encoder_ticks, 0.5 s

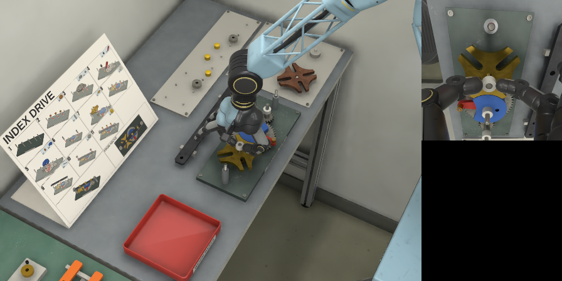R joints 30 31 36 119 -30 37 26, 624 1 61, 3 0 -100, 100 2 3, 18, tips 0 -25 157, 30 106 170, 0 16 160, -30 106 170. Torso joints 495. Base. Camera 154 940 1371, 32 -54 -78, -86 -51 0
2384,2396,2459,3406,1707,2471,2340,18,0,-25,157,30,106,170,0,16,160,-30,106,170,495,0,0,2048

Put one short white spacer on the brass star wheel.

2373,2406,2446,3409,1696,2457,2349,2,0,-23,156,30,106,170,0,12,159,-30,106,170,495,0,0,2048
